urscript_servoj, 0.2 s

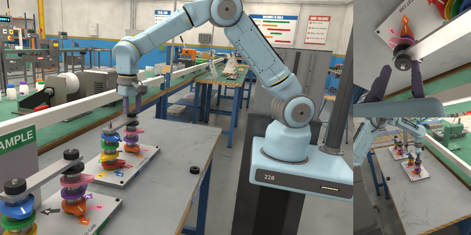R joints 69 37 -5 86 -14 67 20, 239 -539 169, 1 1 -100, 92 -39 0, 42. Torso joints 495. Camera 1038 -144 404, -93 -26 -27, -28 96 6
servoj([1.2012, 0.6515, -0.0820, 1.4997, -0.2500, 1.1727, 0.3442])
rq_move(108)
set_torso([0.495])

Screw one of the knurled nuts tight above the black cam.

servoj([1.1947, 0.5962, -0.0645, 1.5220, -0.2798, 1.2108, 0.3783])
